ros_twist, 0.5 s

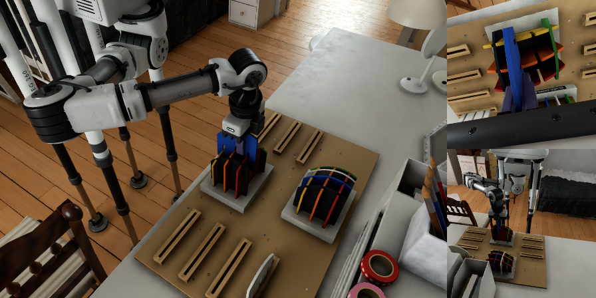R 589 -82 177, 1 0 -100, 4 100 0, 4. Base. Camera 828 -584 773, -34 59 -73, 86 51 1

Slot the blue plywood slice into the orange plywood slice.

twist: {linear: {x: 0.000, y: 0.000, z: -0.046}, angular: {x: 0.00, y: 0.00, z: 0.00}}
gripper: {position: 0.000}
cmd_vel: {linear: {x: 0.000, y: 0.000}, angular: {z: 0.000}}
